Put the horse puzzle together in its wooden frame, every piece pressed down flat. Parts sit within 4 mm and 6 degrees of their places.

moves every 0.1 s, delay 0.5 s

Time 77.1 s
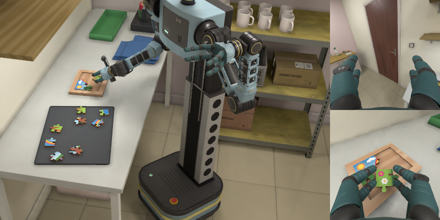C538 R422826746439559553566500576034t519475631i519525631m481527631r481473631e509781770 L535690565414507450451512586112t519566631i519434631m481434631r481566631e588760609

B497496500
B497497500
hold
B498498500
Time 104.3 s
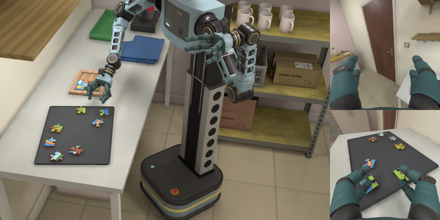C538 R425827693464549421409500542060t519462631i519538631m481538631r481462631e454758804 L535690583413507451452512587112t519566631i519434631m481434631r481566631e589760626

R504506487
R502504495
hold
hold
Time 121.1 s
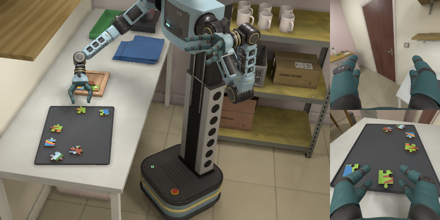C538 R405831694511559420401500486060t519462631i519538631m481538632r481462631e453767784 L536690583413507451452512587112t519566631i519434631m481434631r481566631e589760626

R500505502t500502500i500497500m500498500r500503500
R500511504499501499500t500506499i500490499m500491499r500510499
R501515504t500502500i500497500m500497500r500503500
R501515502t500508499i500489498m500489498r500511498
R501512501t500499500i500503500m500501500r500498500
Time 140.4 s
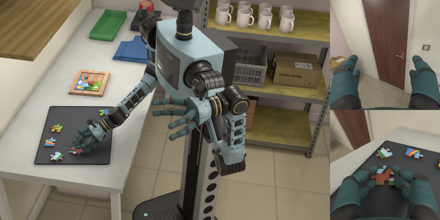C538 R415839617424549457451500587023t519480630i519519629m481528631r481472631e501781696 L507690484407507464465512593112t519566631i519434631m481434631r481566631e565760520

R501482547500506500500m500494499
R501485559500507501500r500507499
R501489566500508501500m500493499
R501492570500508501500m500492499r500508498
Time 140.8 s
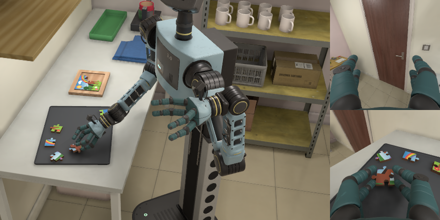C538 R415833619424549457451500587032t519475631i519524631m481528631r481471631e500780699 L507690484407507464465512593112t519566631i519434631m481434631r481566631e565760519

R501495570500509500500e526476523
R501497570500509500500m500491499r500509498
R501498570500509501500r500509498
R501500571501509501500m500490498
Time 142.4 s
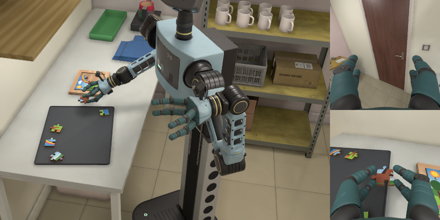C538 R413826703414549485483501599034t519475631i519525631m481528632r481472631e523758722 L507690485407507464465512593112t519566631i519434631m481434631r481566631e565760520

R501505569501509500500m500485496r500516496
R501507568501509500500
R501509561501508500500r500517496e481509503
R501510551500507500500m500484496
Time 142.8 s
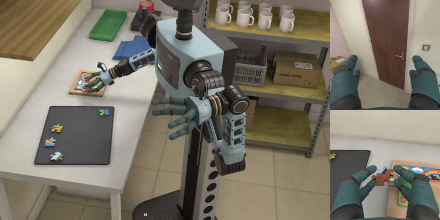C538 R412826725413549493493501600034t519475631i519525631m481527631r481472631e524757722 L507689485407507464465512593112t519566631i519434631m481434631r481566631e565760520

R501509537500506500500
R500508524m500483496r500518495
R501506513
Rr500519495
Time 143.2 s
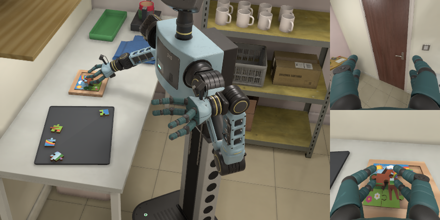C538 R412828748413549501502501600034t519475631i519525631m481527631r481472631e520760722 L507689485407507464465512593112t519566631i519434631m481434631r481566631e565760520

Rm500482496
hold
Rm500481495r500519495
Rr500520495
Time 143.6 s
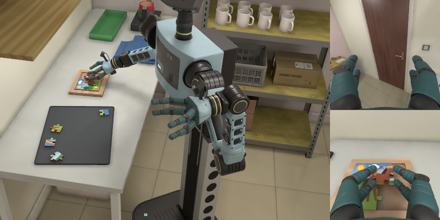C538 R412831760413549506507501600034t519475631i519525631m481527631r481472631e514762722 L507689485407507464465512593112t519566631i519434631m481434631r481566631e565760519

hold
Rm500480494r500520494
R499500499r500521494
Rm500479494
hold
Rr500522493
Rm500478493
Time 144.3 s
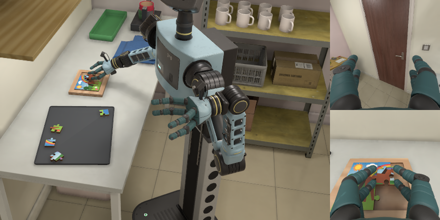C538 R412831761413549507508500600034t519475631i519525631m481528632r481473632e513763722 L507689485407507464465512593112t519566631i519434631m481434631r481566631e565760519

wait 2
Rm500477493r500523493
hold
Rr500524492
Rm500476492
R500500500500500499500
R500502499500499497500
R500504499500498496500m500475492r500525492
R500504499r500525491
hold
R500503500m500474491r500526491
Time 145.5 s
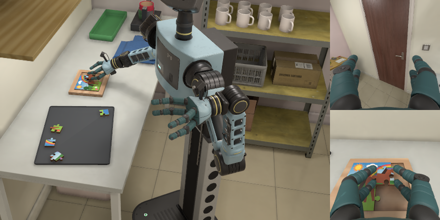C538 R411831760413549507508500600034t519475631i519525631m481527631r481473631e513763722 L507689485407507464465512593112t519566631i519434631m481434631r481566631e565760519

R500503500
R500503500
hold
R500502500m500473490r500527490
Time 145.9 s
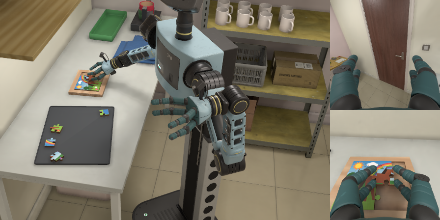C538 R411832760415552506506500600034t519475631i519525631m481527631r481473631e513762724 L507689485407507464465512593112t519566631i519434631m481434631r481566631e565760519

R500501500
hold
Rm500472490
Rr500528490
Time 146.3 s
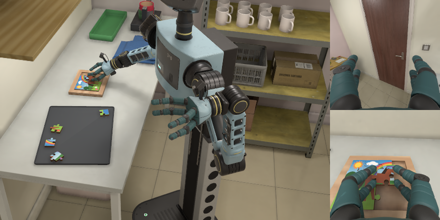C538 R411833760415552505506500600034t519475631i519525631m481527631r481473631e512762723 L507689485407507464465512593112t519566631i519434631m481434631r481566631e565760519

Rt500496500i500504500m500475491r500524491
Rt500487500i500513500m500485494r500515494
R500500500500500499500m500487495r500513494
Rm500489495r500511495
Rm500490497r500510497
Rm500492498r500508498
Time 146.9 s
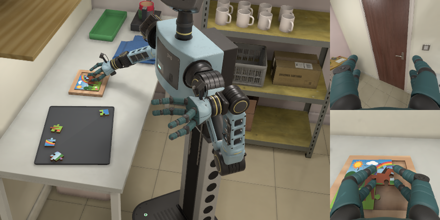C538 R411834760415552505506500600034t519475631i519525631m481527631r481473631e512762723 L507689485407507464465512593112t519566631i519434631m481434631r481566631e565760519

Rm500494498r500506498
Rm500496499r500504499
R500499500m500498499r500503499
Rm500499500r500501500
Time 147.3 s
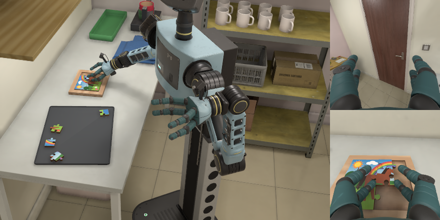C538 R411834760415552505506500600057t519463631i519536631m481528630r481472630e512762723 L507689485407507464465512593112t519566631i519434631m481434631r481566631e565760519

Rm500501501r500499501
Rm500503501r500497501
Rm500504501r500496501
Rm500506501r500494501
Rm500507501r500493501
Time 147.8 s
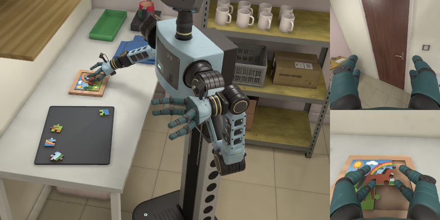C538 R411834760415553505506500600059t519462631i519538631m481529630r481471629e512762724 L507689485407507464465512593112t519566631i519434631m481434631r481566631e565760519

R500497500
R500491499
R499487496499500500500
R495488488498500500500e507492504
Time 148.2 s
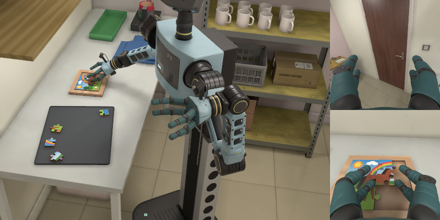C538 R411833760415553505506500600059t519462631i519538631m481532631r481468630e512762724 L507689485407507464465512593112t519566631i519434631m481434631r481566631e565760519

R492492481496500500500
R489497475495500501500
R490501476496500501500
R493504483
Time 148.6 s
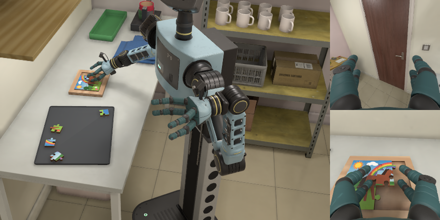C538 R411832760415553505506500600059t519462631i519538631m481537631r481463631e512761724 L507689485407507464465512593112t519566631i519434631m481434631r481566631e565760519

R497507491498500500500
R500508497
R501508500
R501509500
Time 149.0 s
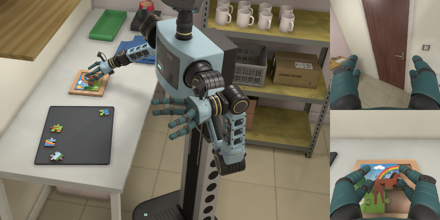C538 R409830754415553503507504600059t519462631i519538631m481538631r481462631e514759726 L507689485407507464465512593112t519566631i519434631m481434631r481566631e565760519

R500509500
R500507500
hold
hold
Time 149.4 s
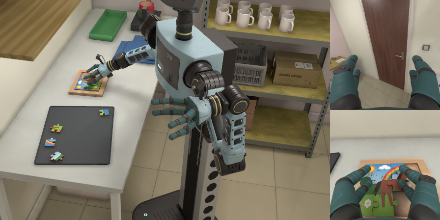C538 R408832751415553502507506600059t519462631i519538631m481538631r481462631e513760725 L507689485407507464465512593112t519566631i519434631m481434631r481566631e565760519

hold
R500508501
R500509501
hold
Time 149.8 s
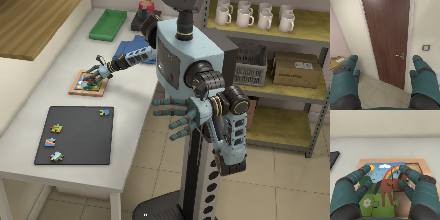C538 R408833750415552503506505600059t519462631i519538631m481539631r481462631e513762723 L507690484407507464465512593112t519566631i519434631m481434631r481566631e565760519

R500509501
hold
hold
R500501501497500499500
R499494501
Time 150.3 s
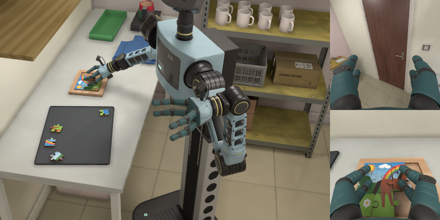C538 R408833750415552503506504600059t519462631i519538631m481538631r481462631e512763723 L507690484407507464465512593112t519566631i519434631m481434631r481566631e565760519

R497493497
R494493492
R496498491
R498501494
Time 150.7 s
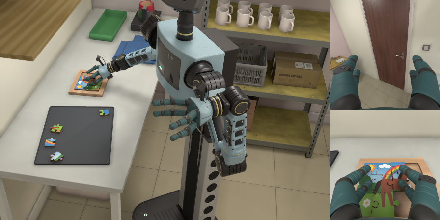C538 R408833750415552504506503600059t519462631i519538631m481538631r481462631e512763723 L507690484407507464465512593112t519566631i519434631m481434631r481566631e565760519

R499503498
hold
R500502502
hold
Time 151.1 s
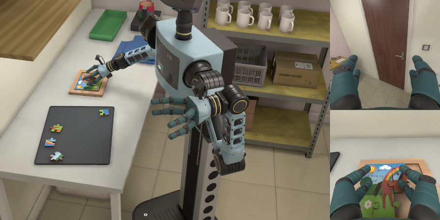C538 R407832750415553503506505600059t519462631i519538631m481538631r481462631e513760725 L506689485407507464465512593112t519566631i519434631m481434631r481566631e565760519

R500502500
R499503499
R499507499
R499510498
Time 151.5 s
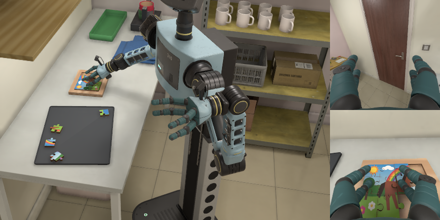C538 R407832748415553502506506600059t519462631i519538631m481538631r481462631e513761724 L507689485407507464465512593112t519566631i519434631m481434631r481566631e565760519

R499511499
hold
Rm500499500
R499509501m500498500
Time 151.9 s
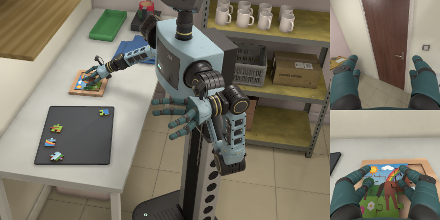C538 R407832748415553502506506600059t519462631i519538631m481538631r481462631e512761724 L507689485407507464465512593112t519566631i519434631m481434631r481566631e565760519

hold
hold
hold
hold
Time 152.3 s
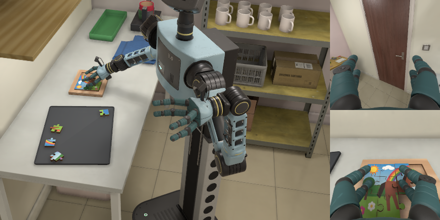C538 R406833748415552503506504600059t519462631i519538631m481540631r481462631e512763723 L508690484407507464465512593112t519566631i519434631m481434631r481566631e565760519

R499497500501500500500
R499491499503500499500m500499501
R499489499
R500491499502500500500
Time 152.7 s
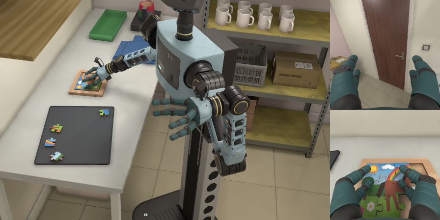C538 R406834748415553503506504600059t519462631i519538631m481538630r481462631e512763723 L507690485407507464465512593112t519566631i519434631m481434631r481566631e565760519

R501496499m500501500
Rm500501500
hold
hold
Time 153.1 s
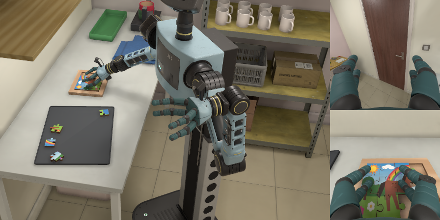C538 R406833748415553504506502600059t519462631i519538631m481538631r481462631e512762723 L507690485407507464465512593112t519566631i519434631m481434631r481566631e565760519

R508499498501500500500
R516498495502500500500
R523498493503500500500
R526499492503500500500
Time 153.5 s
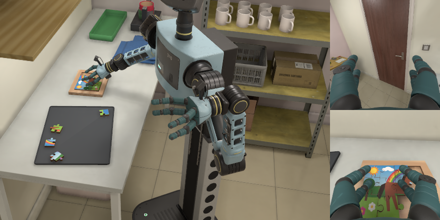C538 R406831748415553505506501600059t519462631i519538631m481538631r481462631e513760725 L507689485407507464465512593112t519566631i519434631m481434631r481566631e565760519

R526502492503500500500
R524504493503500499500
R517506495
R510507497
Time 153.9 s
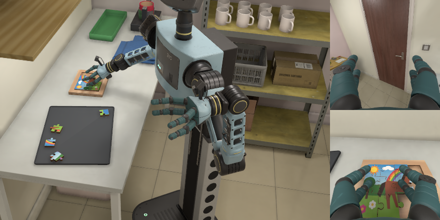C538 R408831747415553506506500600059t519462631i519538631m481538631r481462631e515759724 L506689485407507464465512593112t519566631i519434631m481434631r481566631e565760519

R503506499
R501506500
R499506500
R499508500
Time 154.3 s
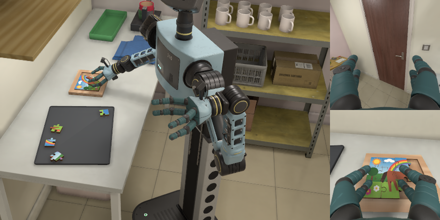C538 R416831745415553507506496600059t519462631i519538631m481538631r481462631e523759721 L507689485407507464465512593112t519566631i519434631m481434631r481566631e565760519

R499507500
hold
hold
Rr500498500
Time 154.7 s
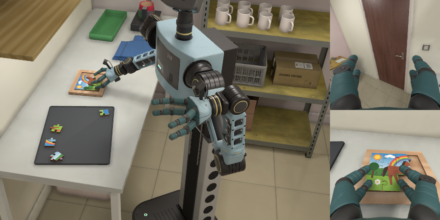C538 R419833744416553508506495600059t519462631i519538631m481538631r481462631e524761718 L507689485407507464465512593112t519566631i519434631m481434631r481566631e565760519

hold
Rr500497500
R500502501
R500496501r500497501
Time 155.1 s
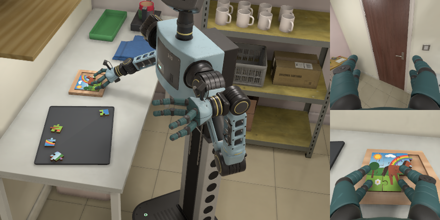C538 R419834744415553508506496600059t519462631i519538631m481538631r481463631e524762717 L507690484407507464465512593112t519566631i519434631m481434631r481566631e565760519

R501492505
R501490513
R502492520r500501500
R503495524e496499503
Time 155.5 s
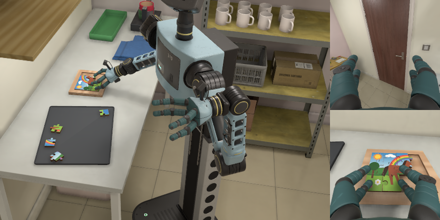C538 R419834744415553507507497600059t519462631i519538631m481538631r481463630e524762717 L507690484407507464465512593112t519566631i519434631m481434631r481566631e565760519

R504499525e494502501
R503502525e492504501
R502504521e492505500
R501505513e493506499
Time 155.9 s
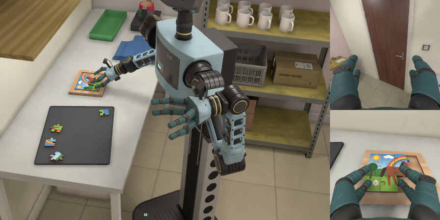C538 R419832746416553508506496600059t519462631i519538631m481538631r481460631e524760719 L507689485407507464465512593112t519566631i519434631m481434631r481566631e565760519

R501505506e496505498
R500505502e497504498
R501506501e497504497
R500507500e496506496
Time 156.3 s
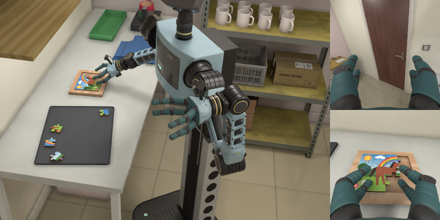C538 R419831754416553508506496600059t519462631i519538631m481538631r481461631e523760720 L507689485407507464465512593112t519566631i519434631m481434631r481566631e565760519

R499508500e496506496
Re497505497
R499506500501500500500
hold
